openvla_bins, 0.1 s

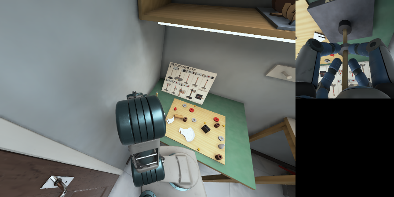R 52 96 737, 32 31 90, -10 -93 35, 30, tips 0 -25 157, 24 0 156, 0 24 156, -23 0 156. Base. Camera 771, 0 -64 -77

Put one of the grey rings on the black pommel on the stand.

128 135 136 128 128 128 46 128 128 128 128 128 128 128 128 128 128 128 128 128 128 128
